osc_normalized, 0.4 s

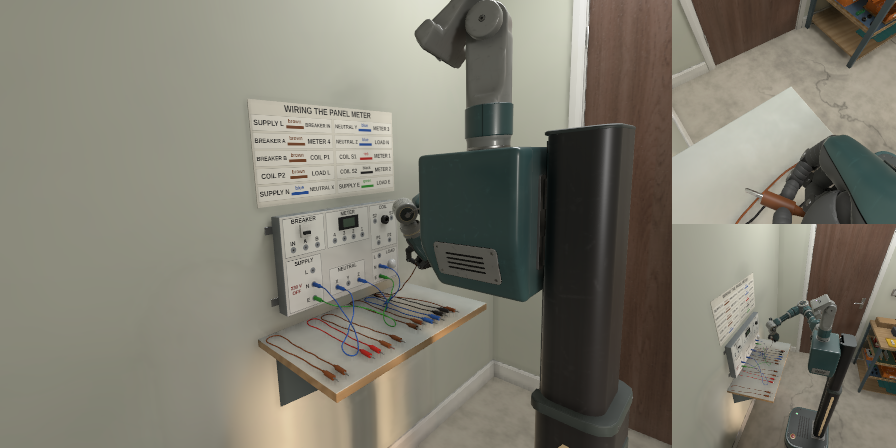R 471 -350 137, 52 -11 -85, -78 -47 -41, 1, tips 18 35 105, 19 57 107, 7 45 62, -10 43 56, -22 42 51. Base. Camera -235 580 474, 76 -63 -15, -64 -76 -6

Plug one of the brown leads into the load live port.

[0.245, 0.109, 0.040, -0.102, -0.067, 0.642, 1.00, 0.000, 0.000, 0.000, 0.000, 0.000, 0.000, 0.000, 0.000, 0.000, 0.000, 0.000, 0.000, 0.000, 0.000, 0.000, 0.000, 0.000, 0.000]
